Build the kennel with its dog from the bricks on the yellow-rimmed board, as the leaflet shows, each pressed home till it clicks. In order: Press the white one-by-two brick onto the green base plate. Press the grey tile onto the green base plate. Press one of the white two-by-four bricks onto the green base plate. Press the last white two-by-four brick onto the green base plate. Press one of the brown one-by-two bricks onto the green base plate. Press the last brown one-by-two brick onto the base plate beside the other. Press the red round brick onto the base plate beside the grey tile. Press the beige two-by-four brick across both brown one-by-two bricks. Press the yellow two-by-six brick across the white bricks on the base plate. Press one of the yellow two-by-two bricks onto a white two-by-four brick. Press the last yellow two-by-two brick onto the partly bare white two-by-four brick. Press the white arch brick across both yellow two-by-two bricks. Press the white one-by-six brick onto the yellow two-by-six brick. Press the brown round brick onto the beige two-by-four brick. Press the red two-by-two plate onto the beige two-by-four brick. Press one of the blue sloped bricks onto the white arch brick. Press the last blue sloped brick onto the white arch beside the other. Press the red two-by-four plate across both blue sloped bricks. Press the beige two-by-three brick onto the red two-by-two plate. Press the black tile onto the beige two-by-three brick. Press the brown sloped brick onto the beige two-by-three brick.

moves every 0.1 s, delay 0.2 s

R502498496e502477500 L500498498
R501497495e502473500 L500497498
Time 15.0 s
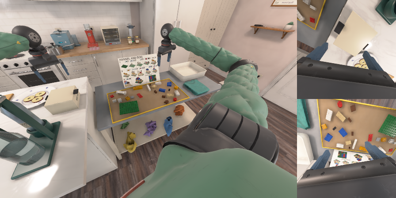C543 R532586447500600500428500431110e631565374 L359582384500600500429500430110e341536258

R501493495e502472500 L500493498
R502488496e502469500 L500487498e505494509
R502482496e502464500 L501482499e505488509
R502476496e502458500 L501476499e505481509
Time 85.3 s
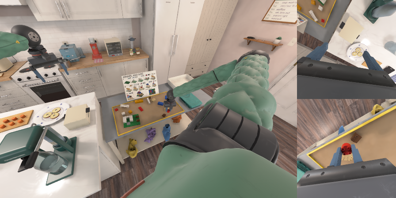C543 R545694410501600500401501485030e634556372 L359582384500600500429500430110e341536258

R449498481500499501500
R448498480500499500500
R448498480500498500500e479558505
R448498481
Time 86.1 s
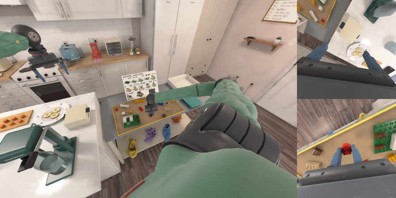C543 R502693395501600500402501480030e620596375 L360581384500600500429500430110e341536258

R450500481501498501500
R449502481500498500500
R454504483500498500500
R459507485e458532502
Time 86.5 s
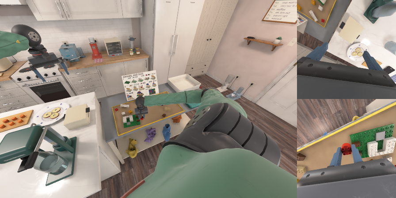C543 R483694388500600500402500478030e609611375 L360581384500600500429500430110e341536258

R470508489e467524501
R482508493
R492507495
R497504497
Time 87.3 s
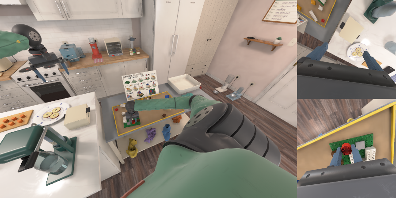C543 R466699382500600500403500477030e592627375 L360581384500600500429500430110e342536258

R500511499
R500512499
R500509499
R500506499
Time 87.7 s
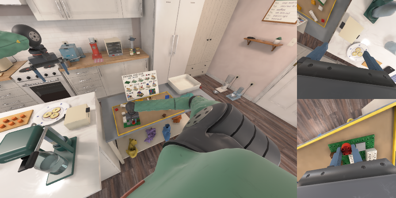C543 R466703383500600500403500476030e591627375 L360581384500600500429500430110e342536258

R500504499
R501501500
R501499501
R499499500
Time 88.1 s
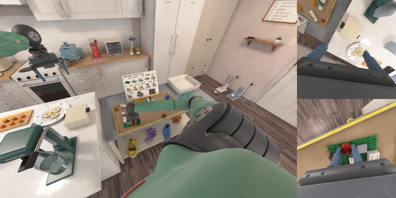C543 R466706383500600500403500476030e591629374 L360581384500600500429500430110e342536258

R498499498
R499500496
R502500496
R502504497
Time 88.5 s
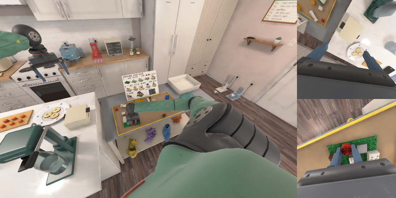C543 R466706383500600500403500476030e590629374 L360581384500600500429500430110e342536258

R501508498
R501509498500500499500
R501508498
R501506498
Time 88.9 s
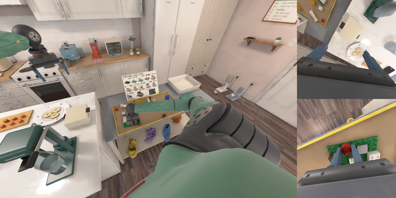C543 R466707383500600500403500476030e590629374 L360581384500600500429500430110e342536259

R501504498
R500501498
R500500499
hold
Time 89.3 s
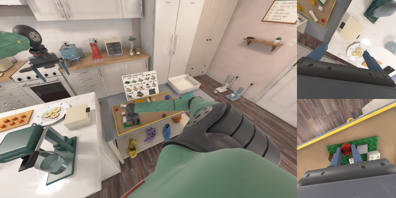C543 R466706383500600500403500476030e590629374 L360582385500600500429500430110e342536259

hold
hold
R500499499
R500498499
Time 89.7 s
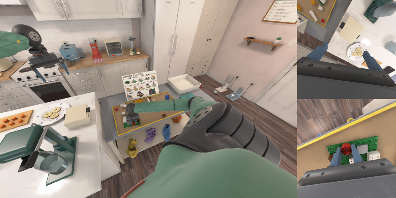C543 R466706383500600500403500476030e590629374 L360581384500600500429500430110e342536259

hold
hold
hold
R500498498500500500510
R500498498500500500507
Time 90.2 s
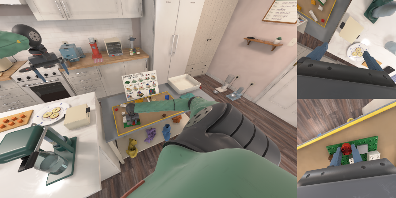C543 R466706383500600500403500476030e591629374 L360581384500600500429500430110e342536258

hold
hold
hold
R500489499
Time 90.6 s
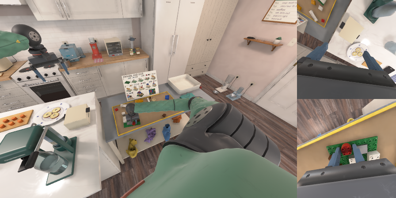C543 R466706383500600500403500476037e591629374 L360581384500600500429500430110e342536258

R502477500500499500500
R513469506500496500500
R527470513500492500503
R539476519500488500500
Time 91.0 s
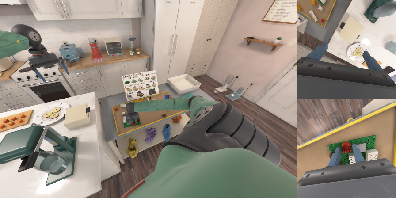C543 R466702383500600500403500475037e591628375 L360581384500600500429500430110e342536258

R545485521500484500500
R546491523500483500500
R547494524500483500500
R546497524500483500500
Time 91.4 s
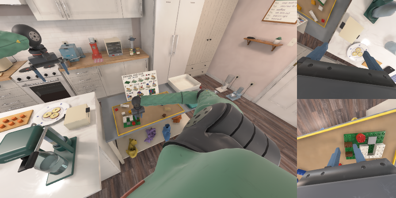C543 R483692392500600500410500456040e608608377 L360581384500600500429500430110e341536258

R546498523500483500503
R547498523500482499500
R546498523500482500500
R548498524500483500500
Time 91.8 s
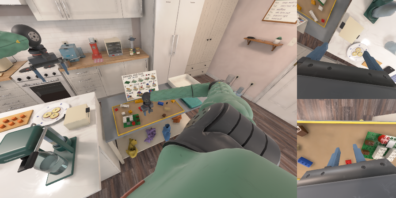C543 R501691401500600500422500437040e618595377 L360581384500600500429500430110e341536258

R547498524500483500500
R548498524501482500500
R546499523501483500500
R547500523500483500500
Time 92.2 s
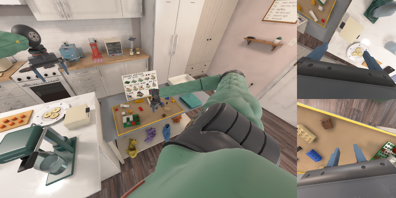C543 R521691412500600500441500419043e627577375 L360581384500600500429500430110e341536258

R547502523500482500500
R544504522500483500500
R539506519500485500500
R529507514501488500500
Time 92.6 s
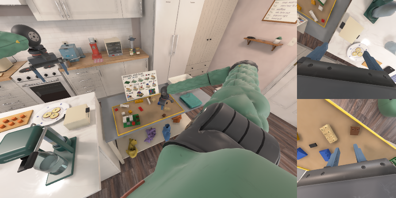C543 R543693423500600500467500406043e633561373 L360581384500600500429500430110e341536258

R518508508501493499500
R510507503500497499500
R503504501500499500500
R500501499
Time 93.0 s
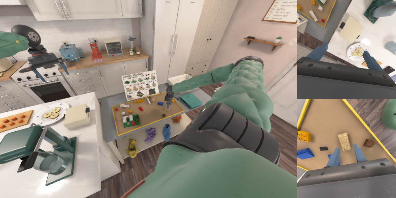C543 R553697429500600500481500402043e633560372 L359581384500600500429500430110e340536258

hold
hold
R501498499
R501499499
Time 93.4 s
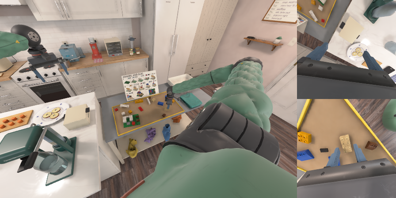C543 R554698429500600500482500402043e633560372 L360581384500600500429500430110e341536258

R500509499
R499522499
R499526499
R499521499
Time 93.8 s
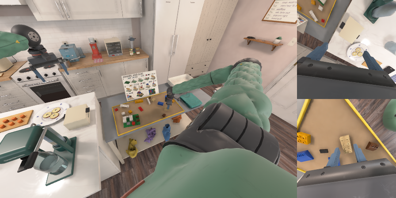C543 R554702430500600500482500402043e632564373 L360581384500600500429500430110e341536258

R499511499
hold
hold
R501497499501500500460
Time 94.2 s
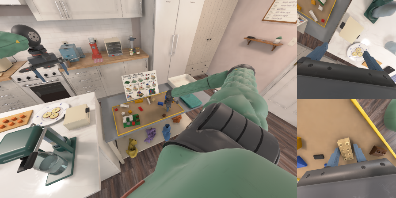C543 R553709429500600500482500402043e631570372 L360581384500600500429500430110e341536257

R501498499501500500460
R500498499500500500460
R500498499500500500469
hold
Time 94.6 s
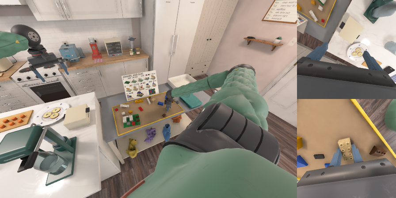C543 R553709429500600500482500402031e631570373 L360581384500600500429500430110e341536258

hold
hold
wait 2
R500484499
R497471498500501500500
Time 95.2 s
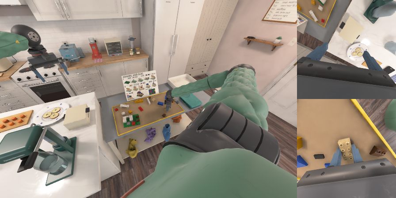C543 R553709429500600500482500402031e631570373 L360581384500600500429500430110e341536258

R484466492500505500500
R469470485500511500500
R459478481500515500500
R455488480500518500500
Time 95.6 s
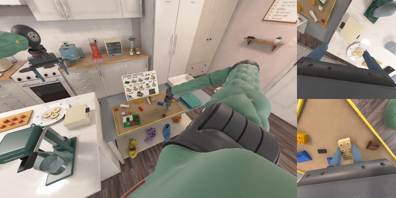C543 R549698427500600500476500403031e632563373 L359581384500600500429500430110e340536257

R453494480500519500500
R455496481500519500500e483539507
R454497480500520500500
R455497480500519500500
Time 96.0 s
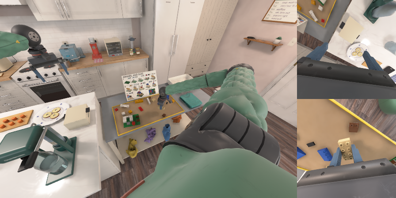C543 R532694421500600500455501411031e630571374 L360581384500600500429500430110e341536258

R454498478500519500500
R454498479500519500500
R454499479500520500500
R454499480500519501500
